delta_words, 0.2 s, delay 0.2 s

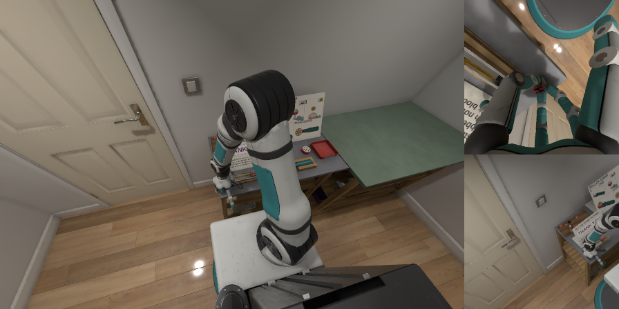R -38 793 365, 3 100 0, -100 3 -9, 16, tips 0 -16 146, 106 -34 134, 9 13 146, -9 13 146, -105 -34 136. Base. Camera 818, 0 80 60, 100 0 0

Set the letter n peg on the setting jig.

R right 1 down 1 near 1 tipaway 0 open 1t500499500i500500500m500501500r500501500l499500500
